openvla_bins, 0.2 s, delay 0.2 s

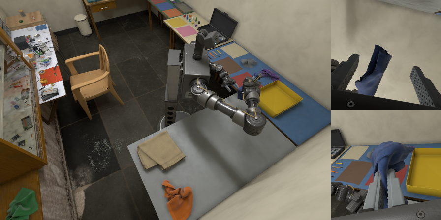R 674 -239 1201, 59 -45 67, 79 51 -34, 7. L 653 -195 1512, 28 79 -54, 96 -23 16, 82. Base. Camera 2038, 1 -56 -83

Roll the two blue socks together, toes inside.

133 130 131 126 137 147 13 127 131 124 128 119 115 191 128 128 128
